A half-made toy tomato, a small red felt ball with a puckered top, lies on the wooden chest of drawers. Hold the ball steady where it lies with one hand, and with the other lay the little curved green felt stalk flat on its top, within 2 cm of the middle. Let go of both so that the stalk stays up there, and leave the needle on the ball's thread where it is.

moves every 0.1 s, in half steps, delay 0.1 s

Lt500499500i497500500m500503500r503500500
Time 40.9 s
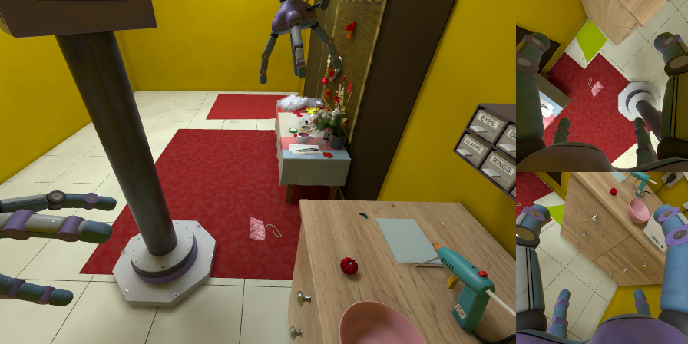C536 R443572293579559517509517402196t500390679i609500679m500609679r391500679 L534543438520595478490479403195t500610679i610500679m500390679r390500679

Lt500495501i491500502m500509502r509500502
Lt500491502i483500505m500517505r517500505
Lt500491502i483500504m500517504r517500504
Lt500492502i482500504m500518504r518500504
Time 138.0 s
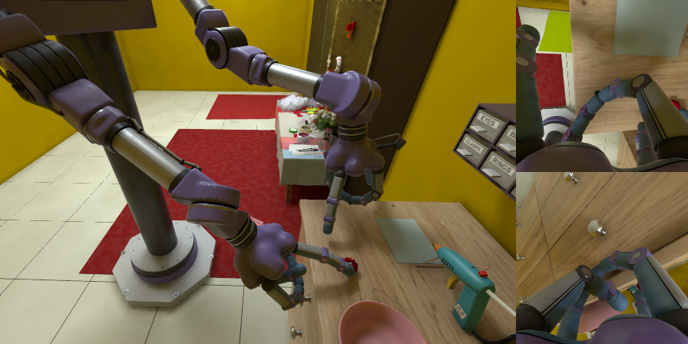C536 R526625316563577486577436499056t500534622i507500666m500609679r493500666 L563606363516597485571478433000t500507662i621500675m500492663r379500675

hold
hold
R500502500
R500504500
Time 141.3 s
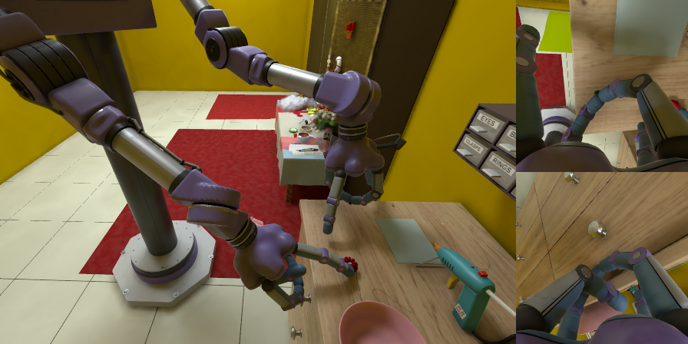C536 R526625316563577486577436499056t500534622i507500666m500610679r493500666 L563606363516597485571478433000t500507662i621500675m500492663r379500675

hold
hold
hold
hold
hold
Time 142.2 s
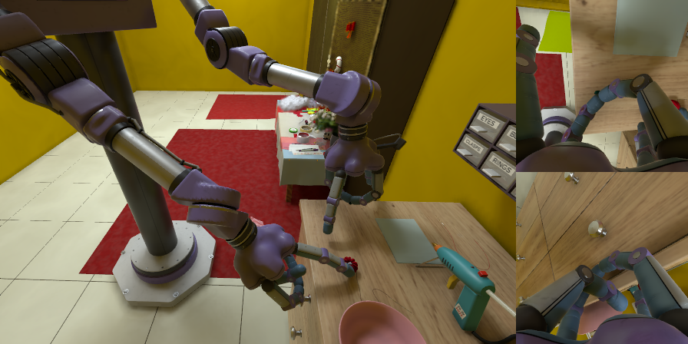C536 R526625316563577486577436499056t500534622i507500666m500610679r493500666 L563606363516597485571478433000t500507662i621500675m500492663r379500675

hold
hold
L502492489498500498500
L503484477493498497500
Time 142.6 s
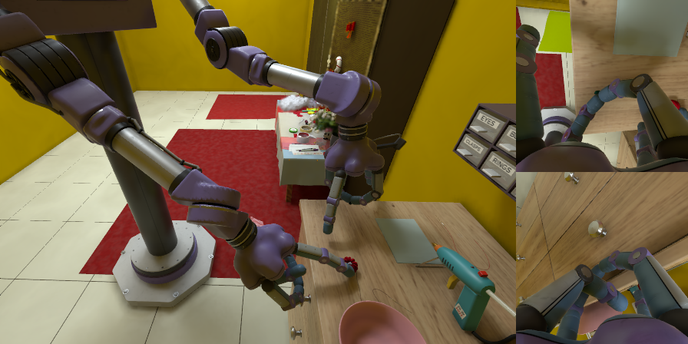C536 R526625316563577486577436499056t500534622i507500666m500610679r493500666 L564606362517597485571477434000t500507662i621500675m500492663r379500675

L504476462491498496500
L505474454489498496500
L503470444485498495500
L501470436483498495500
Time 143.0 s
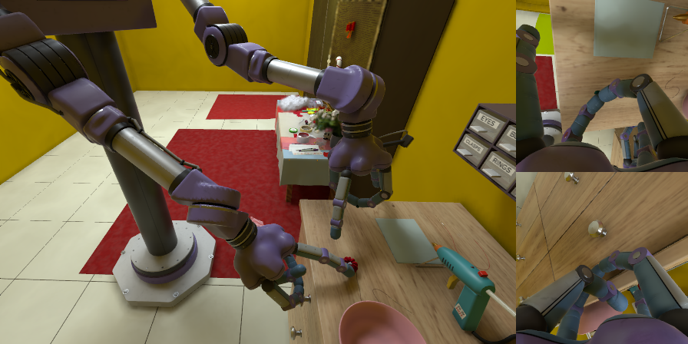C536 R526625316563577486577436499056t500534622i507500666m500610679r493500666 L565601353520596478571471437000t500507662i621500675m500492663r379500675

L498476431482498493500
L493482428482498493500
L482500432484500493500
L472510432486502493500
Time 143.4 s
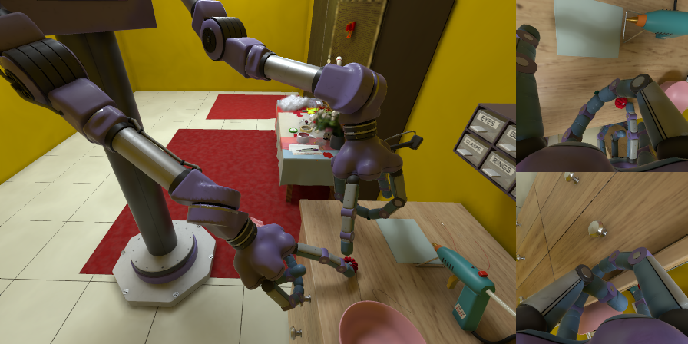C536 R526625316563577486577436499056t500534622i507500666m500610679r493500666 L564596338524591467571460442000t500507662i621500675m500492663r379500675

L461524441490504492500
L456526448494508491500
L459524460498510490500
L462518467500510492500
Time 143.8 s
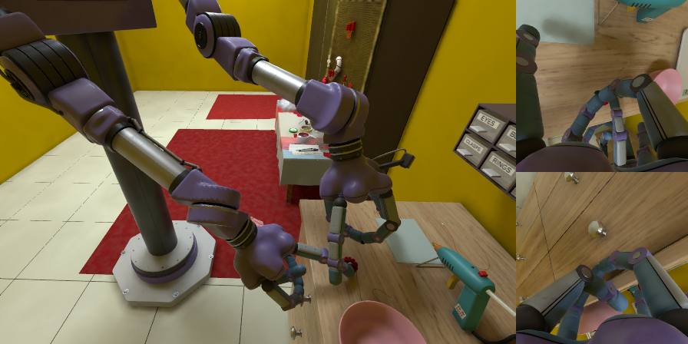C536 R526625316563577486577436499056t500534622i507500666m500610679r493500666 L556600326527588460566453441000t500507662i621500675m500492663r379500675

L471516477501506496500
L478510482499504496500
L490504492
L496502499500502500500
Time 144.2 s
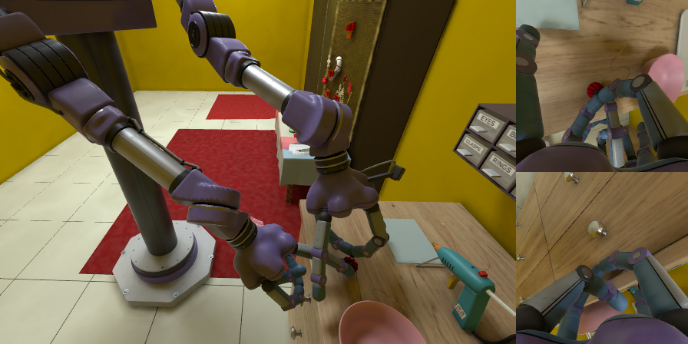C536 R526625316563577486577436499056t500534622i507500666m500610679r493500666 L550603321529587459561451438000t500507662i621500675m500492663r379500675

hold
hold
hold
hold
hold
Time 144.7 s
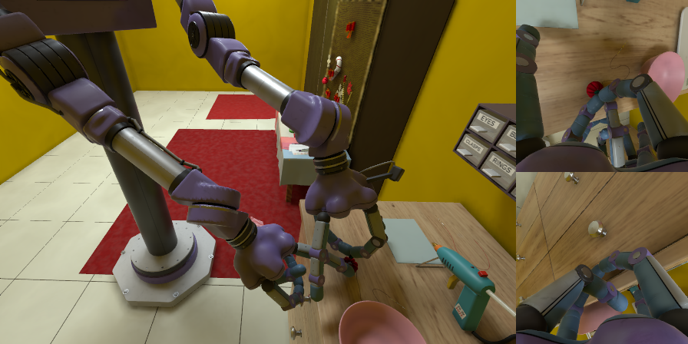C536 R526625316563577486577436499056t500534622i507500666m500610679r493500666 L550603321529587459561451438000t500507662i621500675m500492663r379500675

hold
hold
hold
hold
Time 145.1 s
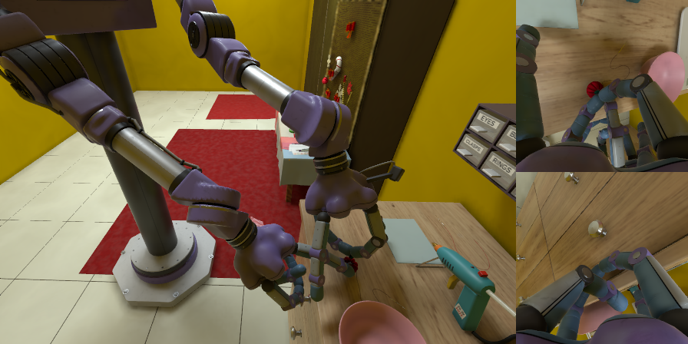C536 R526625316563577486577436499056t500534622i507500666m500610679r493500666 L550603321529587459561451438000t500507662i621500675m500492663r379500675

hold
hold
hold
hold
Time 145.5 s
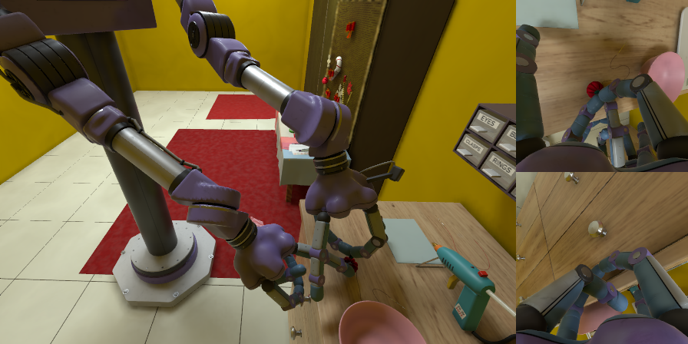C536 R526625316563577486577436499056t500534622i507500666m500610679r493500666 L550603321529587459561451438000t500507662i621500675m500492663r379500675

hold
hold
hold
hold
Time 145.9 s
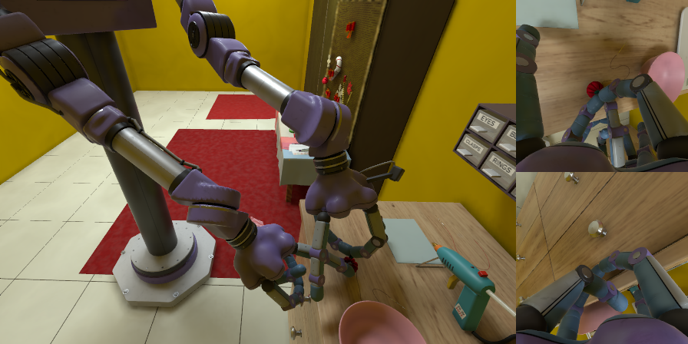C536 R526625316563577486577436499056t500534622i507500666m500610679r493500666 L550603321529587459561451438000t500507662i621500675m500492663r379500675

hold
hold
hold
hold
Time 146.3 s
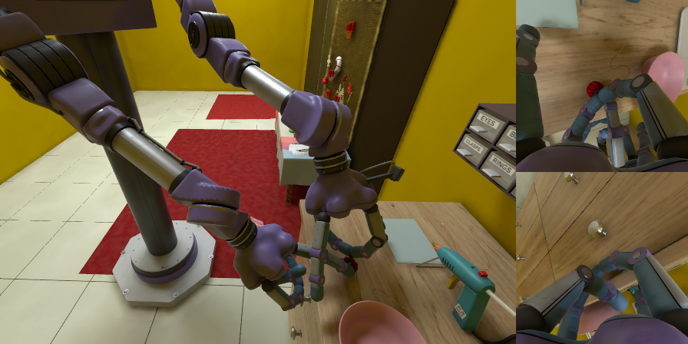C536 R526625316563577486577436499056t500534622i507500666m500610679r493500666 L550603321529587459561451438000t500507662i621500675m500492663r379500675

hold
hold
hold
hold
hold
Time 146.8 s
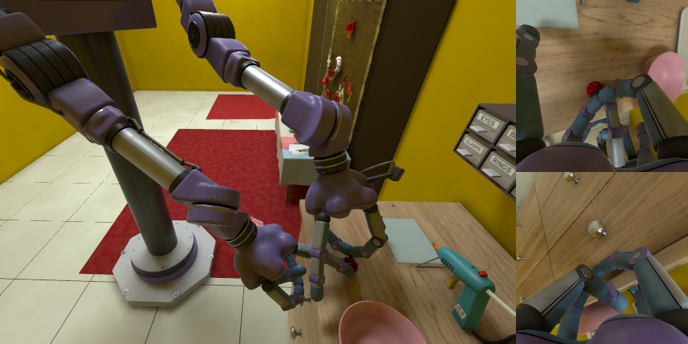C536 R526625316563577486577436499056t500534622i507500666m500610679r493500666 L550603321529587459561451438000t500507662i621500675m500492663r379500675

hold
hold
hold
hold
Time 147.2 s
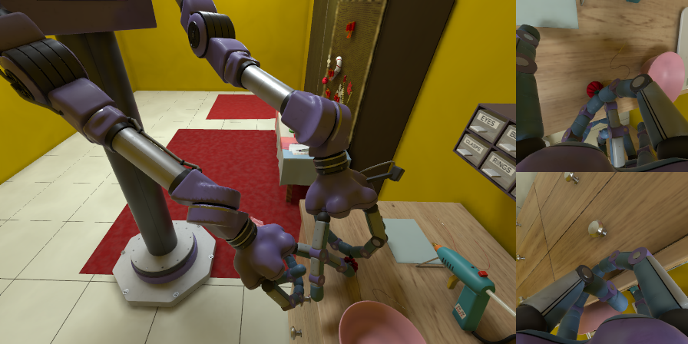C536 R526625316563577486577436499056t500534622i507500666m500610679r493500666 L550603321529587459561451438000t500507662i621500675m500492663r379500675

hold
hold
hold
hold
